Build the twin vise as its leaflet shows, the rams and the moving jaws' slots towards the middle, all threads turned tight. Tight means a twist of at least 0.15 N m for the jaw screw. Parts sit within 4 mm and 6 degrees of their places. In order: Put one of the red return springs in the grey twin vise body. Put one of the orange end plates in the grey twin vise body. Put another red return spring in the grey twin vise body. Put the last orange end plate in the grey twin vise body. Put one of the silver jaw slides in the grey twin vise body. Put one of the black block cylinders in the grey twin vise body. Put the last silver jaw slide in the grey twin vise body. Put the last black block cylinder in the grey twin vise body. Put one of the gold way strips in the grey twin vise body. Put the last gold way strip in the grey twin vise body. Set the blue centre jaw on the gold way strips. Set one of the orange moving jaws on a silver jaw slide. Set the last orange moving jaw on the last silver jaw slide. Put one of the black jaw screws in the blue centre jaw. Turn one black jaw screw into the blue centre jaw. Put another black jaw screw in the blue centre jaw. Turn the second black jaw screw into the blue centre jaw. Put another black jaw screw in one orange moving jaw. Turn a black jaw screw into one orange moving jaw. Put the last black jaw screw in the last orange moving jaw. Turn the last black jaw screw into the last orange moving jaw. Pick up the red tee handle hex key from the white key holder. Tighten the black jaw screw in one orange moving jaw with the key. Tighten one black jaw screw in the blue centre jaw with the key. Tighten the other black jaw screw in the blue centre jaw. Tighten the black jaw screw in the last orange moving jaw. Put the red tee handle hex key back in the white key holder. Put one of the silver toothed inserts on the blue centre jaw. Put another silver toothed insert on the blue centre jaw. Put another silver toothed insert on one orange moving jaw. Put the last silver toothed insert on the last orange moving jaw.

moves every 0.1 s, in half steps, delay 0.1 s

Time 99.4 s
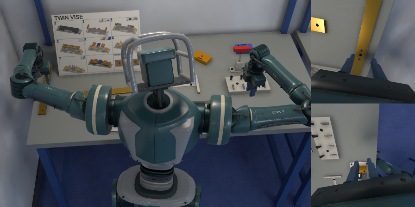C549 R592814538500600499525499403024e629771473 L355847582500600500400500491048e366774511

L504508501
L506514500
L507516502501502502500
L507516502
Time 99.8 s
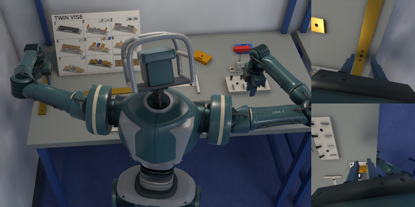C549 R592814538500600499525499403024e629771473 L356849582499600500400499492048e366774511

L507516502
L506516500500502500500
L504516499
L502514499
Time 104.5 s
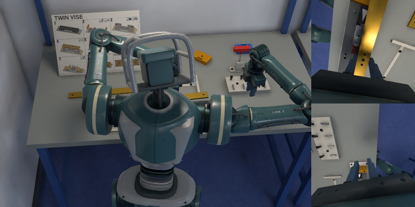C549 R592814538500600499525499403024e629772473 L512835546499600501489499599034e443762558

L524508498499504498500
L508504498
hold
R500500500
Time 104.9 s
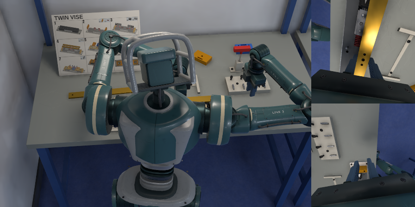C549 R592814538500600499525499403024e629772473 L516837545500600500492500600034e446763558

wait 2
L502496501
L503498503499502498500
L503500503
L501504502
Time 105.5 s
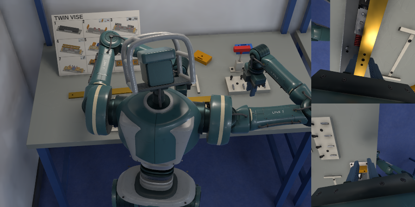C549 R592814538500600499525499403024e629772473 L517837546501600500493500600034e446764558

L500506500
L500506500
L500506500
L499510498498500501500
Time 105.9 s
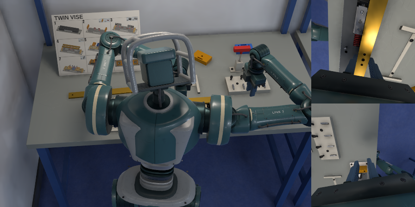C549 R592814538500600499525499403024e629771473 L517839546501600500493500600034e446765558

L499514498498500501500
L500496500500500500500
hold
hold
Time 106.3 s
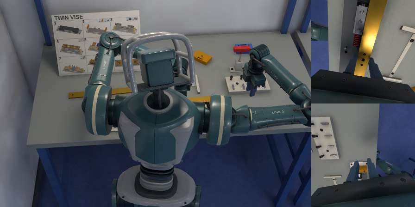C549 R592814538500600499525499403024e629772473 L517839546501600500493500600034e446765558

hold
hold
hold
L499488498498500501500
L499482498
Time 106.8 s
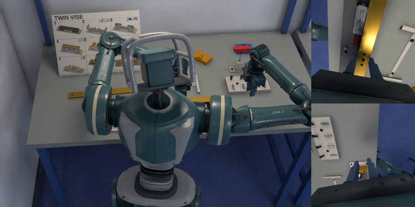C549 R592814538500600499525499403024e629772473 L517839546501600500493500600034e446765558

L500484500
hold
L500494500
hold
hold
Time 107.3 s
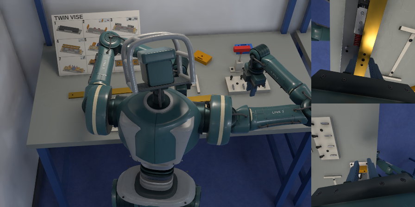C549 R592814538500600499525499403024e629772473 L517837546501600499493501600034e445764558

L500498500502500501500
L498500501503498503500
L498502501
L500504500
L499508498
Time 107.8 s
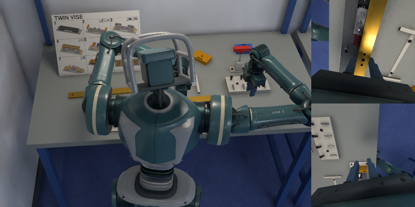C549 R592814538500600499525499403024e629772473 L517838546499600500492500600034e446764558

L499508498
L500508500
L500506500
L500506500
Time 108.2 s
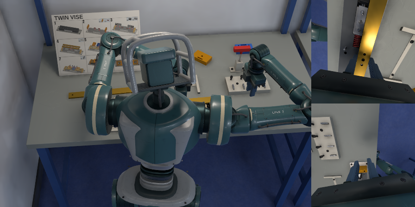C549 R592814538500600499525499403024e629772473 L517841546499600500492500600034e447766558

L500506500
L500508500
L500506500
hold
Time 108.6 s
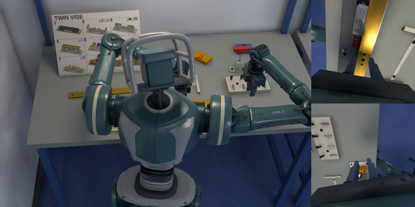C549 R592814538500600499525499403024e629772473 L517843546499600500492500600034e447767559

L500500500
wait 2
L500502500499500498510
L500500500499500498506
L500498500
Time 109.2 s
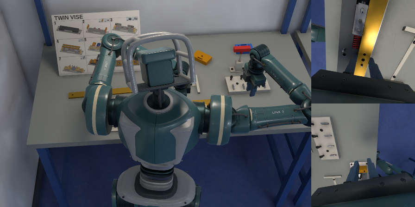C549 R592814538500600499525499403024e629772473 L517843546500600500492500600041e447767559

L500492500
L494472502
L483454507
L447464519
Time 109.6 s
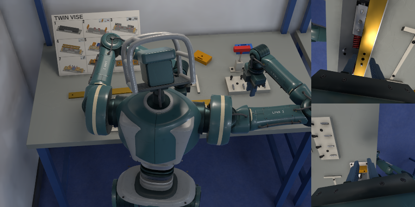C549 R592814538500600499525499403024e629772473 L516839546500600500492500600040e444764558

L411486530500498500500
L392502536
L390512536500498500500
L392514536e396502476
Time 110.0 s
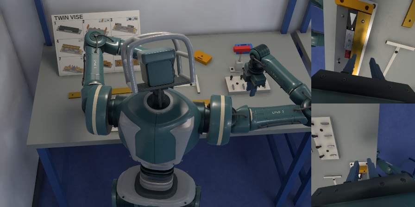C549 R592814538500600499525499403024e629772473 L497837553500600500491500600040e422763557

L390514536501498502500e396502468
L390514538e398506461
L390514538500498500500e404508453
L390512538
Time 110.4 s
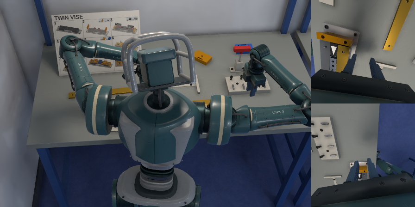C549 R592814538500600499525499403024e629772473 L473840560500600501490500600040e399765548

L390512536500498500500
L390514536
L390514538501498502500
L392514538
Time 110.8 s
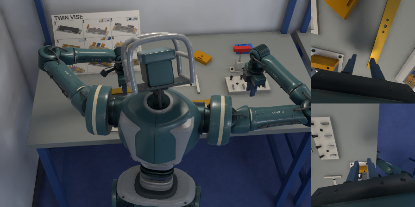C549 R592814538500600499525499403024e629772473 L449843568501600500489500599040e382768535

L397516534501498502500e455510450
L420522526e472506466
L448526516
L475518509
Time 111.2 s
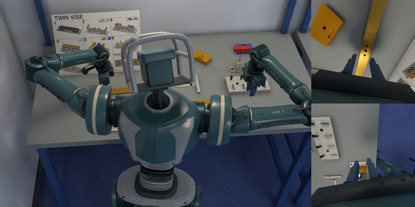C549 R592814538500600499525499403024e629771473 L429847574501600500488500599040e375771528

hold
hold
hold
L502500499500500500508
hold
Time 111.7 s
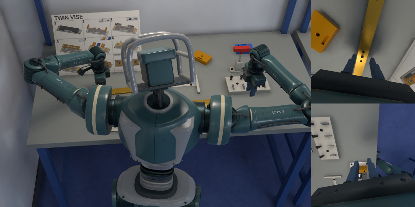C549 R592814538500600499525499403024e629771473 L428848575500600500488500599040e375771527

L500500500
hold
L502508499498498501500
L505522496499498502500
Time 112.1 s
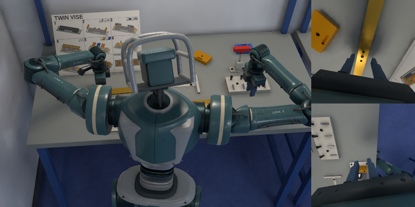C549 R592814538500600499525499403024e629771473 L428849575500600500488500599048e375771528

L505528496499500502500
L503520497
L500514500
L500510500
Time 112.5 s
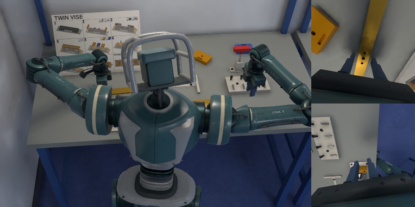C549 R592814538500600499525499403024e629771473 L428853574499600499487501599048e376772529

L500506500
hold
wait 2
L500500500500500500475
hold
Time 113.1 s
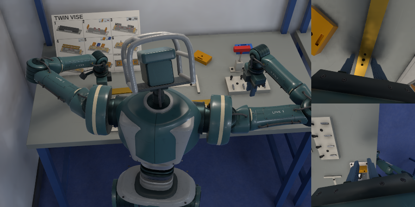C549 R592814538500600499525499403024e629771473 L428855574499600499487501599048e376773530

hold
hold
hold
hold
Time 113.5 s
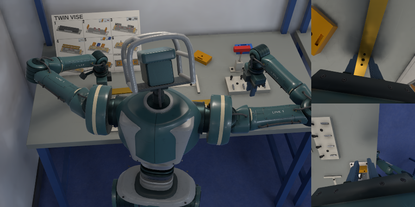C549 R592814538500600499525499403024e629771473 L428855575499600499487501599034e376773530

L504486499
L509458495
L532430489
L563418473
L590430459500502500500e529466530
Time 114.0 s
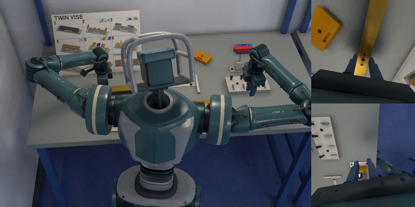C549 R592814538500600499525499403024e629771473 L433845572499600499487501599034e377769530

L605454451500504500500e546468546
L612474447e559478557
L613484444499502498500e570482560
L613490444499504498500e583482560
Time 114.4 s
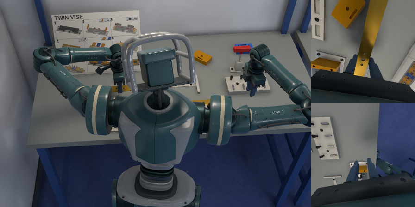C549 R592814538500600499525499403024e629771473 L456837562498600500488500599034e390764542

L613490444499504498500e592486558
L613490444e600488554
L613490444499502498500e610490547
L616490446e616488539
